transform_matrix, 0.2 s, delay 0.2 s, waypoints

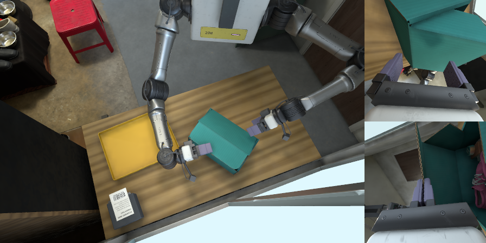R 620 -31 202, -32 94 11, -12 8 -99, 2. L 497 162 156, 26 -71 -65, 63 -38 67, 93. Base. Camera 849 -101 1111, -34 -5 -94, -10 99 -2
right matrix: 0.939 -0.122 -0.322 0.620 0.333 0.079 0.940 -0.031 -0.089 -0.989 0.114 0.202; gripper: 0.002
left matrix: 0.730 0.630 0.264 0.497 0.589 -0.385 -0.710 0.162 -0.346 0.674 -0.652 0.156; gripper: 0.093
base: 0.000 0.000 0.000

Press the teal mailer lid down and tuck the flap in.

right matrix: 0.942 -0.110 -0.317 0.619 0.326 0.081 0.942 -0.030 -0.078 -0.991 0.112 0.202; gripper: 0.000
left matrix: 0.742 0.605 0.288 0.449 0.582 -0.369 -0.725 0.086 -0.332 0.705 -0.626 0.148
